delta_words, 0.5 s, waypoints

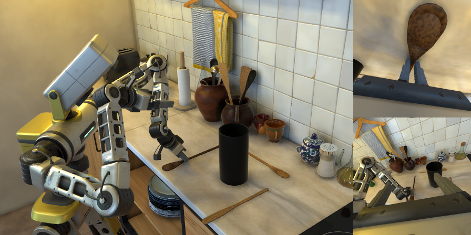R -97 456 1079, 62 37 70, 71 12 -69, 110. L -28 847 1313, 45 85 28, -53 0 85, 13. Camera 863, -3 44 90, 100 7 0

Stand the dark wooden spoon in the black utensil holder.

R right 0 L right 23 up 78 near 36 tipnear 6 ccw 13 tipright 9 close 13
